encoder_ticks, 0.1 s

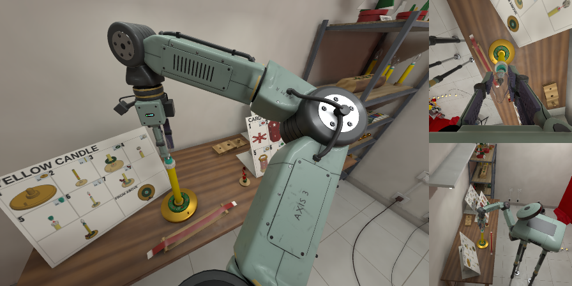R joints 43 123 -62 105 130 -105 158, 573 144 1086, -2 -2 -100, 99 14 -2, 29. Torso joints 597. Base. Camera 243 0 1342, 81 0 -59, 0 -100 0
2536,3443,1338,3241,3532,853,3840,29,597,0,0,2048

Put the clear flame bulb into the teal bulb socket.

2537,3441,1339,3242,3531,851,3835,45,597,0,0,2048
